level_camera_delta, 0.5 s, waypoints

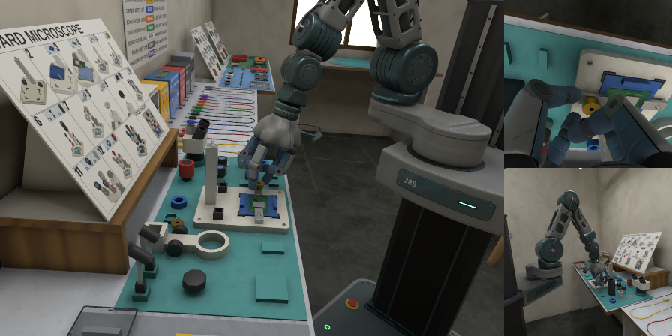R 49 381 730, -25 96 -12, -53 -24 -81, 37, tips 0 -25 157, -18 0 125, 0 31 162, -27 0 158. Base. Camera 1215, 3 43 90, 100 -7 0

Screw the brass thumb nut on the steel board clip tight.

R500483500500500500506t500500500i500500501m500505500 B500500500
